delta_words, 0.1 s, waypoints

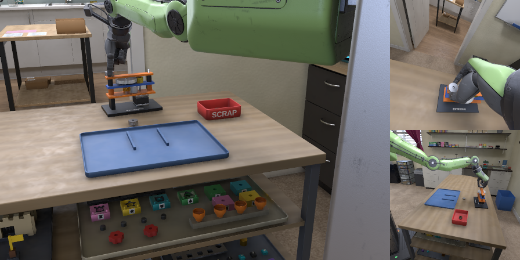R -251 259 1171, -19 97 -13, -7 11 99, 12, tips 14 28 124, 15 65 125, 7 45 64, -10 42 56. Base. Camera 1245, 0 36 93, 100 1 0

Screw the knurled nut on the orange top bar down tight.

R right 2 tipaway 1 cw 16 tipleft 13 close 12t502507498i500494498m500500501r500501500 B500500500
